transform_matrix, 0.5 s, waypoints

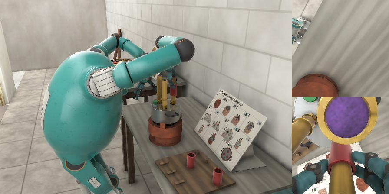R 445 5 325, 23 -11 -97, 48 88 2, 31, tips 0 -24 146, 12 24 146, -12 24 146. L 363 245 190, 0 2 -100, 87 50 1, 126, tips 0 95 132, 12 -93 134, -12 -93 134. Base. Camera -86 -1190 769, 28 89 -37, 95 -31 -2
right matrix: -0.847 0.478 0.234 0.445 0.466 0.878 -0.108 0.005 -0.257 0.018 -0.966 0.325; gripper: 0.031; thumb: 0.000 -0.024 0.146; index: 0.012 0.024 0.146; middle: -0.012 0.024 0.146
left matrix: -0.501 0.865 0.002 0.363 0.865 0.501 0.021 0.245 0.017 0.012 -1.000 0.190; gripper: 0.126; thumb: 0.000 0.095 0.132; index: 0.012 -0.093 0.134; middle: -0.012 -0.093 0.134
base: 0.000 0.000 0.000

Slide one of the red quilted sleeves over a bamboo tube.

right matrix: -0.847 0.479 0.233 0.445 0.466 0.878 -0.108 0.005 -0.256 0.017 -0.966 0.331; gripper: 0.037; thumb: 0.000 -0.027 0.146; index: 0.012 0.026 0.147; middle: -0.012 0.026 0.147
left matrix: -0.502 0.865 0.003 0.363 0.865 0.501 0.021 0.245 0.017 0.013 -1.000 0.190; thumb: 0.000 0.095 0.131; index: 0.012 -0.094 0.134; middle: -0.012 -0.094 0.134
